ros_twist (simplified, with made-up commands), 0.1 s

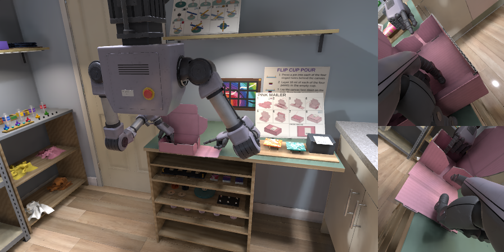R 357 -248 828, 8 12 -99, 15 98 13, 0, tips 33 78 94, 31 146 94, 5 35 74, -11 33 66, -26 33 59. L 345 84 840, 0 7 -100, -1 100 7, 40, tips 15 -9 124, 24 -83 126, 5 -44 74, -11 -40 66, -27 -37 60. Base. Camera -846 -445 1448, 89 29 -36, 29 -96 -4

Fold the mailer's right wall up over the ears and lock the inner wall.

right_twist: {linear: {x: -0.117, y: -0.121, z: -0.034}, angular: {x: 0.29, y: -0.33, z: -0.52}}
right_gripper: {position: 0.000}
right_thumb: {thumb_x: 0.000, thumb_y: 0.000, thumb_z: 0.000}
right_index: {index_x: 0.000, index_y: -0.017, index_z: 0.025}
right_middle: {middle_x: 0.000, middle_y: 0.000, middle_z: 0.000}
right_ring: {ring_x: 0.000, ring_y: 0.000, ring_z: 0.000}
right_little: {little_x: 0.000, little_y: 0.000, little_z: 0.000}
left_twist: {linear: {x: 0.000, y: 0.000, z: 0.000}, angular: {x: 0.00, y: 0.00, z: 0.00}}
left_gripper: {position: 0.043}
left_thumb: {thumb_x: 0.000, thumb_y: 0.000, thumb_z: 0.000}
left_index: {index_x: 0.000, index_y: 0.000, index_z: 0.000}
left_middle: {middle_x: 0.000, middle_y: 0.000, middle_z: 0.000}
left_ring: {ring_x: 0.000, ring_y: 0.000, ring_z: 0.000}
left_little: {little_x: 0.000, little_y: 0.000, little_z: 0.000}
cmd_vel: {linear: {x: 0.000, y: 0.000}, angular: {z: 0.00}}
